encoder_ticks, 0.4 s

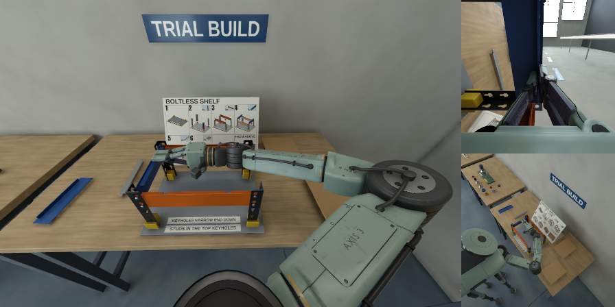R joints 66 105 -98 126 31 36 152, 619 212 180, 1 100 0, 0 0 100, 2. Torso joints 615. Base. Head -2 40. Camera 241 -2 504, 77 -2 -64, -3 -100 0
2804,3247,928,3478,2399,2454,3783,2,615,0,0,2048,2029,2499

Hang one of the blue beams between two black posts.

2792,3204,918,3472,2400,2458,3762,0,615,0,0,2048,2028,2499
